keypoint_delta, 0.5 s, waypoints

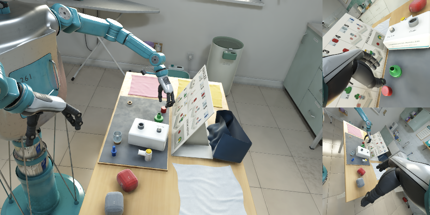R -225 464 494, 1 100 0, 74 -1 67, 96, tips 15 -12 123, 21 106 124, 4 106 125. L 97 766 1101, 0 100 0, -64 0 77, 42, tips 16 -18 125, 24 -76 125, 6 -75 126. Camera 871, 6 59 81, 99 -10 0

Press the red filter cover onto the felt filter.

R500500500t500500500i500500500 L506523544498500494498501506t500500500i500500500m500500500
